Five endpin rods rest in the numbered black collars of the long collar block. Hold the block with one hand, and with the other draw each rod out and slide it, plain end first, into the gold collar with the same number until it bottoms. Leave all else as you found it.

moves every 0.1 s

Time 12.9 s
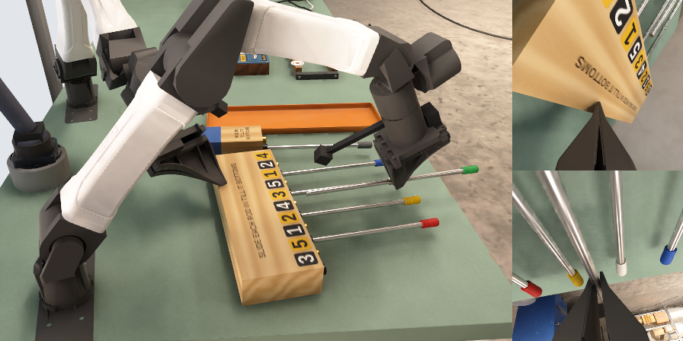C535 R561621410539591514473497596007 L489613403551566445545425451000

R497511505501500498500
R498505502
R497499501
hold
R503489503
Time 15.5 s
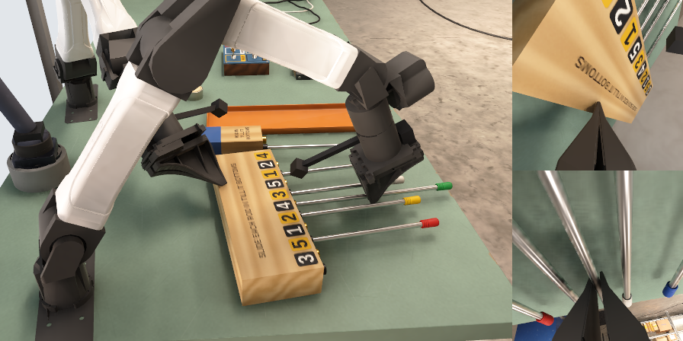C535 R550626408536592513473497596007 L489613403551566445545425451000

R479497498
R484497499500500503500
hold
hold
R481498499
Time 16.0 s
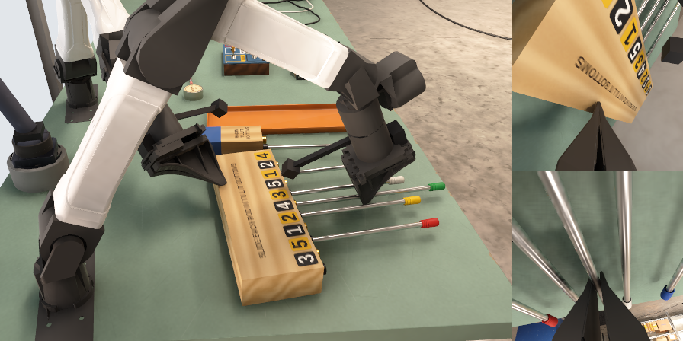C535 R547626407536592513473497596007 L489613403551566445545425451000

R469498496
R458500492
R454501490
R459501491
R471501494
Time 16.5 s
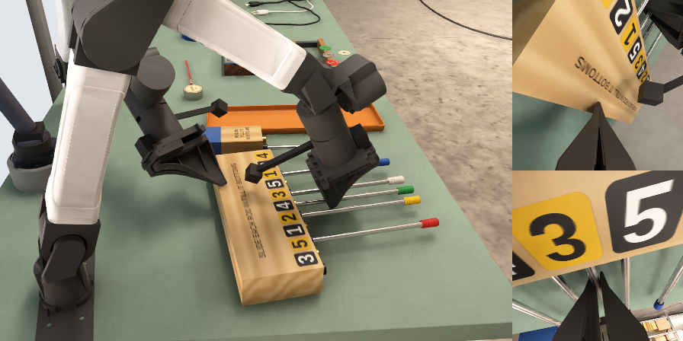C535 R533626403536592513473497596007 L489613403551566445545425451000

R486499498500500501500
R493498499500500500500
R494497500
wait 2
R494497500500500502514
hold
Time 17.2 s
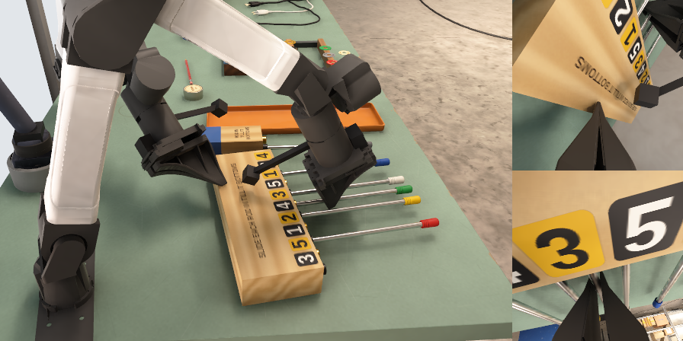C535 R533626403538591514473497596007 L489613403551566445545425451000

hold
hold
R496494499
R500482498500501500500
R505470500501501499500
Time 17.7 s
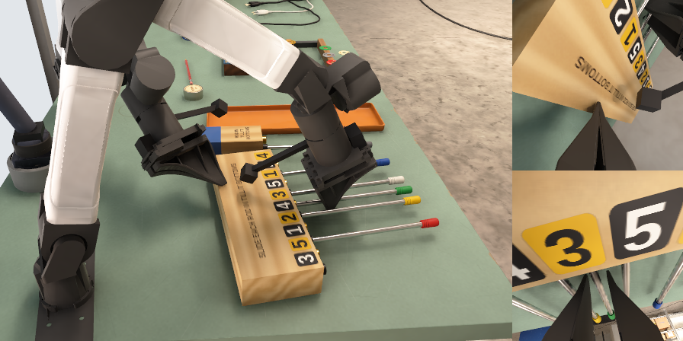C535 R532625403537592513473497596021 L489613403551566445545425451000

R505468506503500499500
R501475511504500499500
R497487514506501500500
R496496516507501501500
R497505514
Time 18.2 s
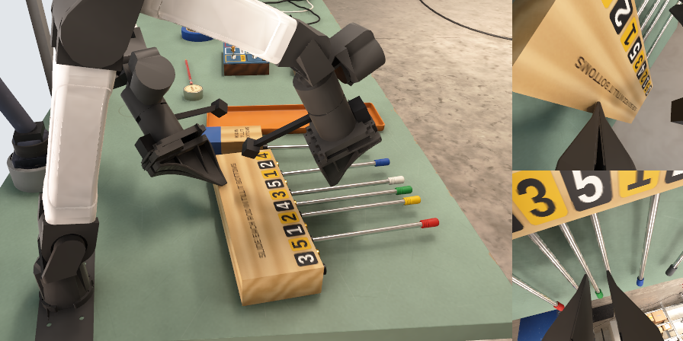C535 R532615408538591520474490596021 L489613403551566445545425451000

R498513509503500500500
R498521504
R499525502500500501500
R499523503499500501500
R499518504
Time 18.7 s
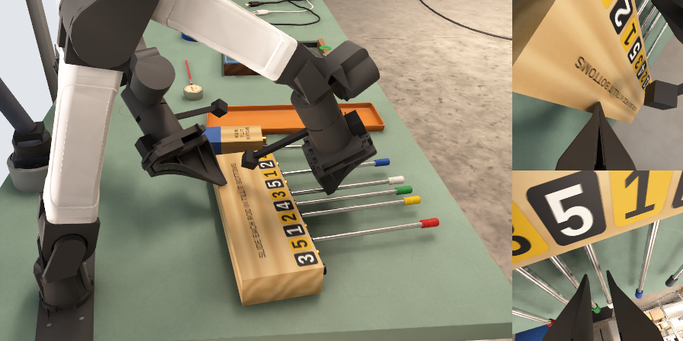C535 R532622410538590521474488596021 L489613403551566445545425451000

R498511502
R499506501
hold
hold
R500503500500501500479
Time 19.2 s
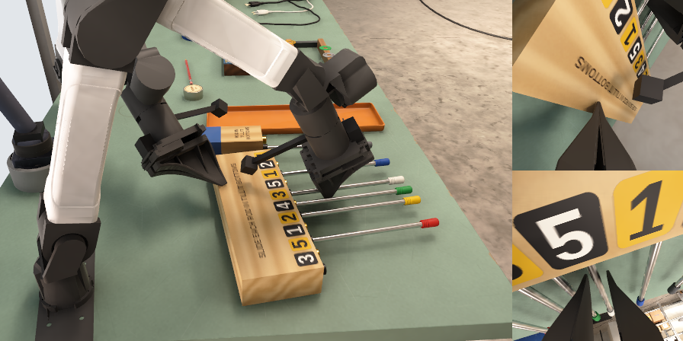C535 R532625411538590521474488596021 L489613403551566445545425451000

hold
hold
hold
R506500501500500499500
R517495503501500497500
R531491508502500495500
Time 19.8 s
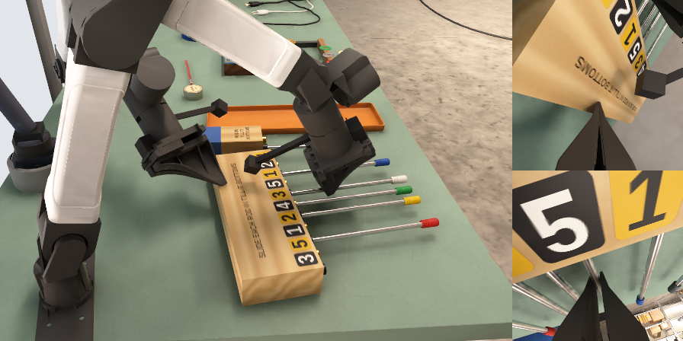C535 R535625411538590521474488596007 L489613403551566445545425451000

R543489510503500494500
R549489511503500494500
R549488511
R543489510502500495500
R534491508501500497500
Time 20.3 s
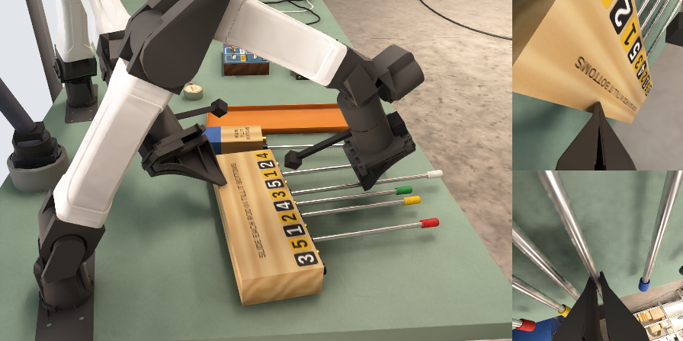C535 R551625415539590522474488596007 L489613403551566445545425451000

R523493505501500498500
hold
hold
hold
hold
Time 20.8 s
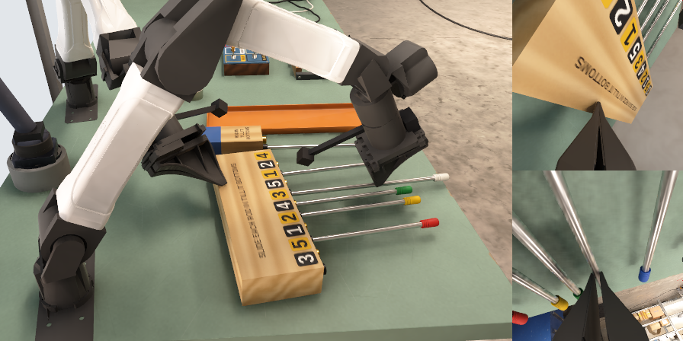C535 R555624415539589522474488596007 L489613403551566445545425451000

R503499501501499500514
hold
hold
hold
R501499501501500499500
R499498501501500498500
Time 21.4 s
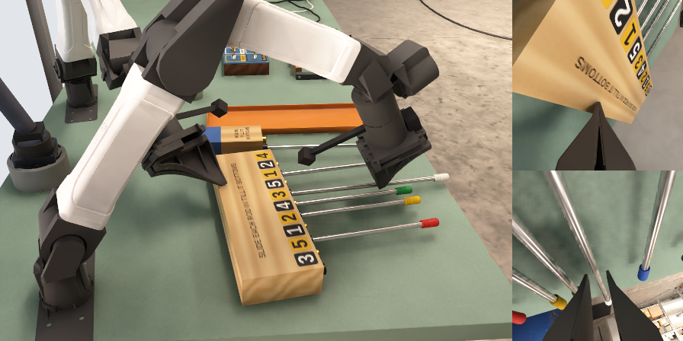C535 R555623416540589523474487596021 L489613403551566445545425451000

R497498500501500498500
R496499501
R496500502501499500500
hold
R499498502
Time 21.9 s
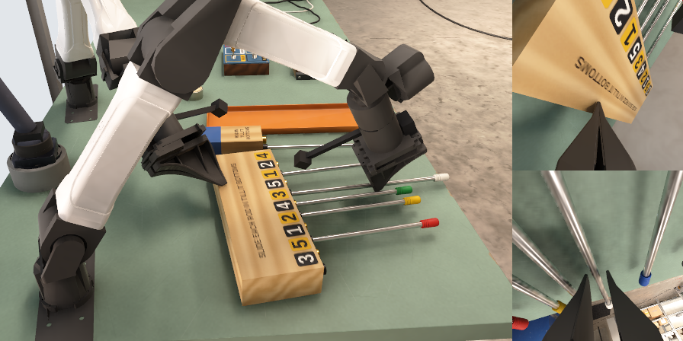C535 R554625416539589523473487595021 L489613403551566445545425451000

hold
R500496502
R499497502500500500500
R498502503499500501500
R497504503498501502479
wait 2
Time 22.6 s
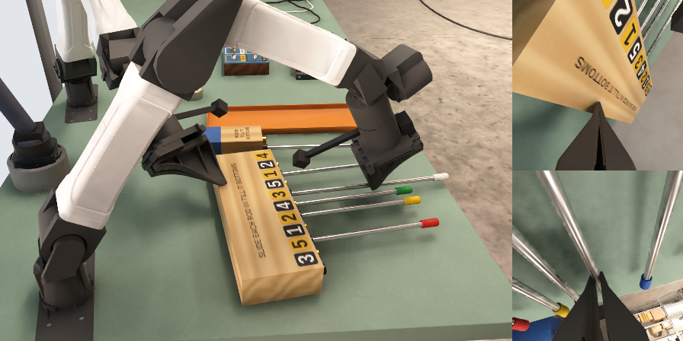C535 R553625416538590521474489596007 L489613403551566445545425451000

R499503503
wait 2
R504494503503501497500
R508487502504501495500
R508490504
R507495504503501498500
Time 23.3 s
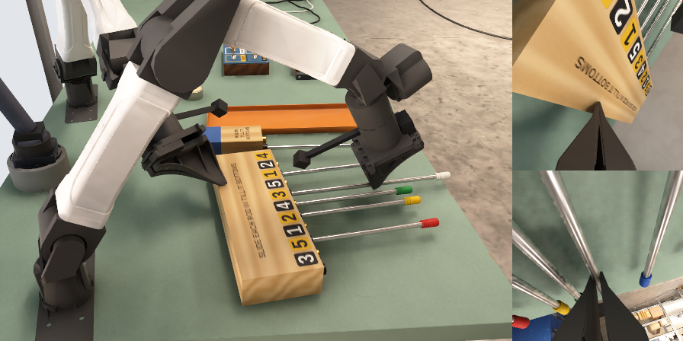C535 R554625415540589522474488596007 L489613403551566445545425451000

R507495504
hold
hold
R519492507502500496500
R530491509503500495500
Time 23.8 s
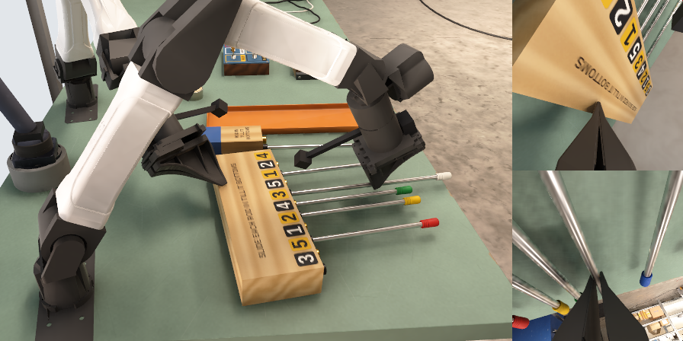C535 R555625416540589521474489596007 L489613403551566445545425451000

R528489509503500496500
R515487505502500498500
R507478501
R506469498501500498500
R508470490500500497500
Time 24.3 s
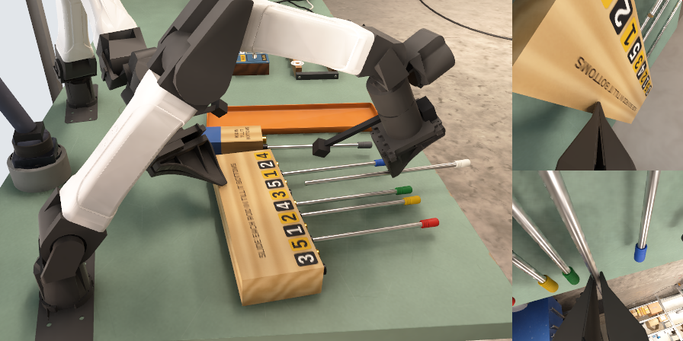C535 R562618417542588522474488596007 L489613403551566445545425451000

R508478479498500497500
R510485466497500497500
R512488459496500496500
R513488455495500495500
R513488455495499495500
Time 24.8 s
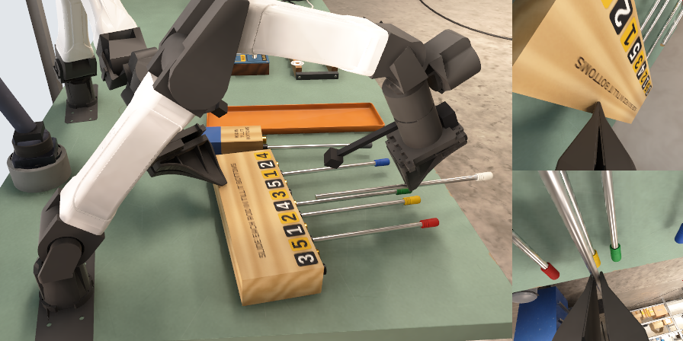C535 R565616403542589516474494596007 L489613403551566445545425451000

R514489455495499496500
R514494458495500496500
R511504468496500497500
R507515480497500498500
R503515489499500497500
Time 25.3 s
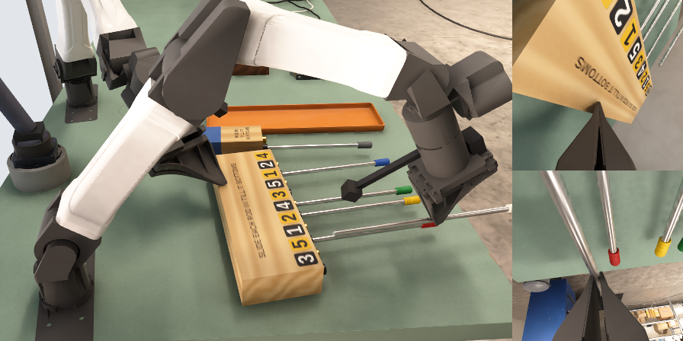C535 R569617384544589509474503596007 L489613403551566445545425451000

R500509495
R496502498500499497500
R495496498
hold
R503489500
